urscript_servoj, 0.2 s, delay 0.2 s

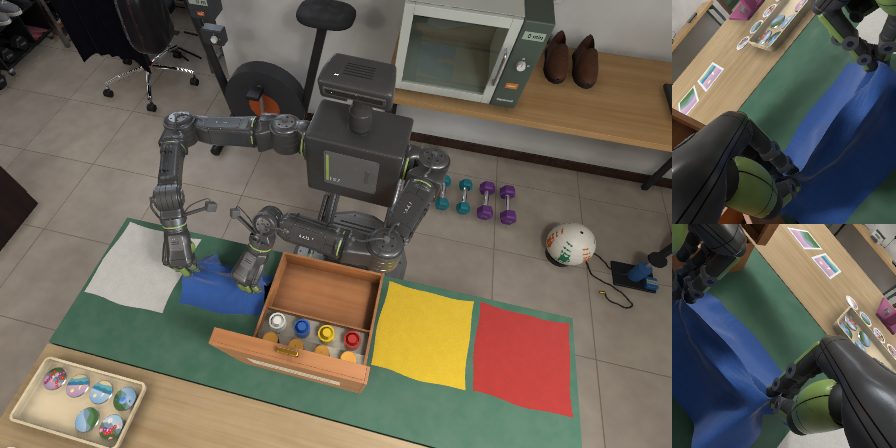R joints 91 79 -82 108 89 -61 6, 474 -349 835, 0 1 -100, 92 40 0, 0, tips 16 42 123, 25 51 126, 7 49 124, -10 43 56, -22 42 51. L joints 93 -8 -86 82 56 -83 75, 464 -187 826, 1 0 -100, -96 29 -1, 0, tips 16 -35 123, 21 -48 125, 3 -45 125, -13 -47 122, -28 -49 110. Torso joints 226. Base. Camera 844 170 1864, -52 -15 -84, -29 96 1
servoj([1.5921, 1.3772, -1.4370, 1.8808, 1.5571, -1.0727, 0.1132]) # right
rq_move(255) # right
set_thumb([0.016, 0.042, 0.123]) # right
set_index([0.025, 0.051, 0.126]) # right
set_middle([0.007, 0.049, 0.124]) # right
set_ring([-0.010, 0.043, 0.056]) # right
set_little([-0.022, 0.042, 0.051]) # right
servoj([1.6207, -0.1472, -1.5033, 1.4345, 0.9836, -1.4523, 1.3072]) # left
rq_move(255) # left
set_thumb([0.016, -0.035, 0.123]) # left
set_index([0.021, -0.048, 0.125]) # left
set_middle([0.003, -0.045, 0.125]) # left
set_ring([-0.013, -0.047, 0.122]) # left
set_little([-0.028, -0.049, 0.110]) # left
set_torso([0.226])
set_base([0.000, 0.000, 0.0000])

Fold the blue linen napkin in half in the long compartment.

servoj([1.6836, 1.3583, -1.3778, 1.8555, 1.6153, -1.2105, 0.1113]) # right
set_thumb([0.020, 0.071, 0.109]) # right
set_index([0.018, 0.032, 0.118]) # right
set_middle([0.005, 0.038, 0.116]) # right
set_little([-0.021, 0.041, 0.051]) # right
servoj([1.7736, -0.1467, -1.5003, 1.4247, 1.1438, -1.4587, 1.3029]) # left
set_thumb([0.019, -0.064, 0.110]) # left
set_index([0.019, -0.029, 0.116]) # left
set_middle([0.005, -0.038, 0.121]) # left
set_ring([-0.013, -0.048, 0.122]) # left
set_torso([0.228])
